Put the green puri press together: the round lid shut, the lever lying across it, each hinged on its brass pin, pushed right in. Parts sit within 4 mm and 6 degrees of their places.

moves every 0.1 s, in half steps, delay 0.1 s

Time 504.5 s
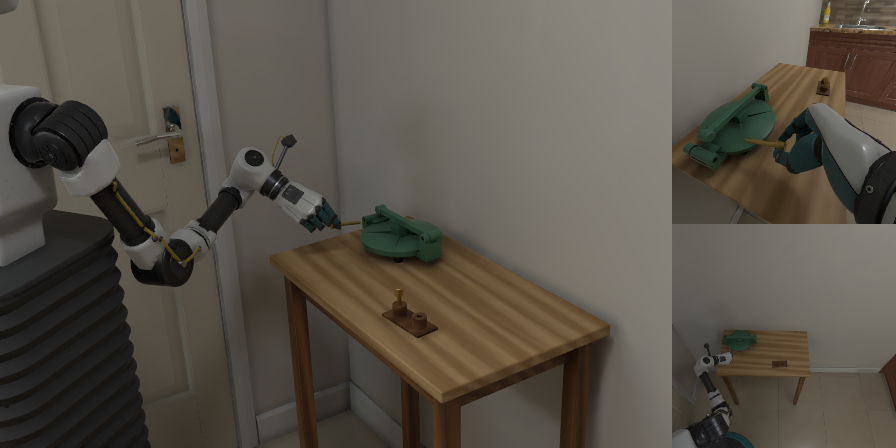C523 R489689683556578529555491417003t515534624i516559625m506545563r490542556l478542550e405681627

R478536556524512490500
R500528538513508494500
R515518524506502499500
R515506509
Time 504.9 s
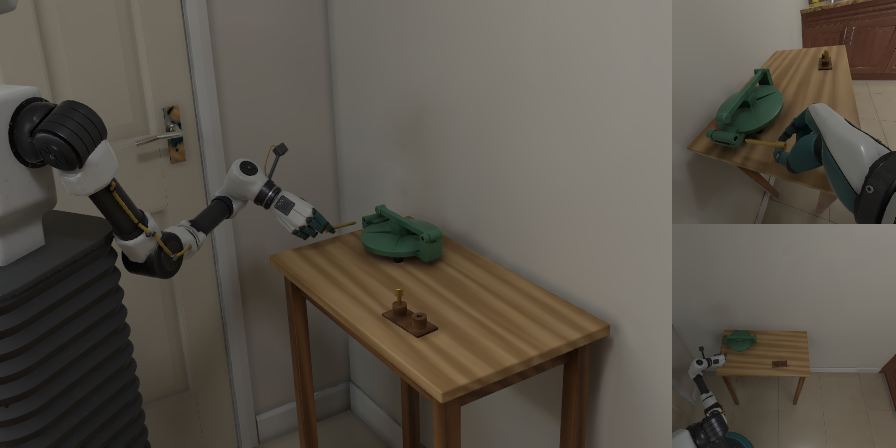C523 R487696694563570535549500413003t515534624i516559625m506545563r490542556l478542550e399679635

hold
hold
hold
hold
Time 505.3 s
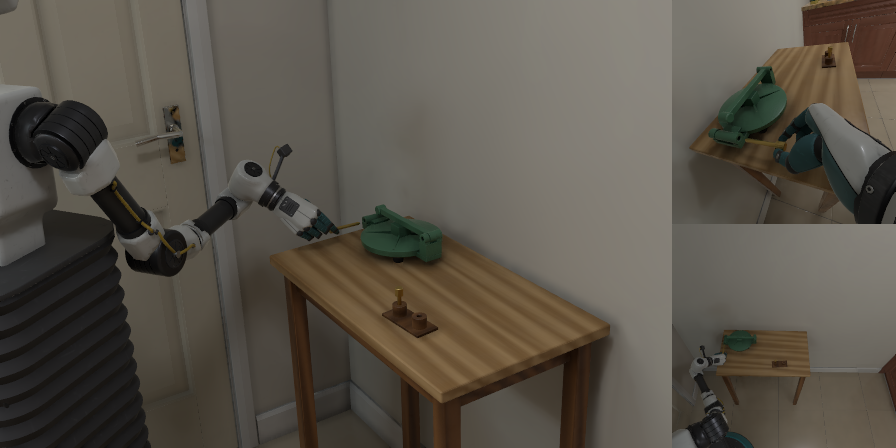C523 R488697695563569536549500413003t515534624i516559625m506545563r490542556l478542550e401678636

hold
R498496501
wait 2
R497498499
hold
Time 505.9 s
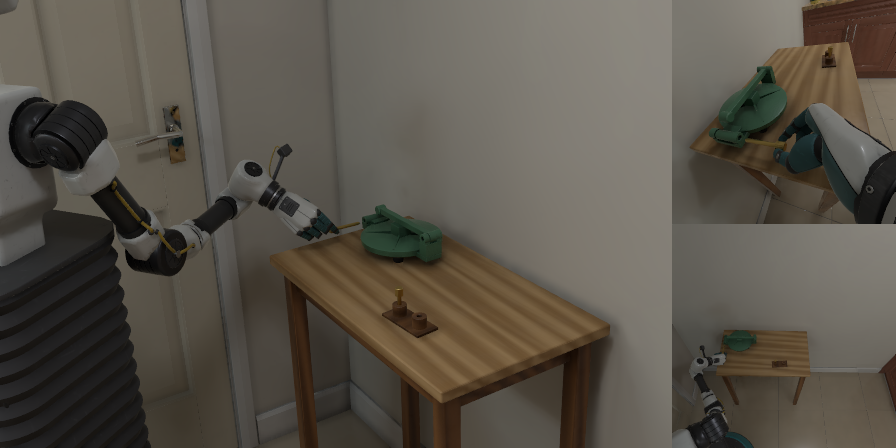C523 R488697695562569536549500413003t515534624i516559625m506545563r490542556l478542550e401678636

hold
hold
R500496500502500496500
R504496502
R507498503501500494500
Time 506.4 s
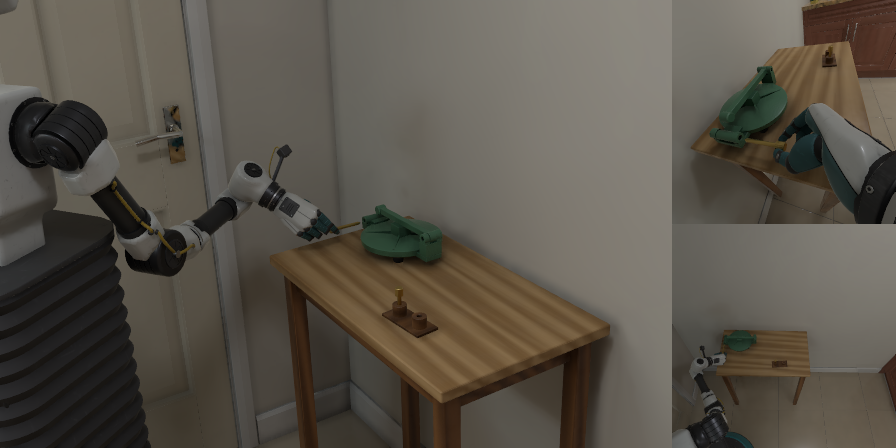C523 R488697695563568536549501413003t515534624i516559625m506545563r490542556l478542550e401678636

R507496503
R507496503
R508494505
R508496505
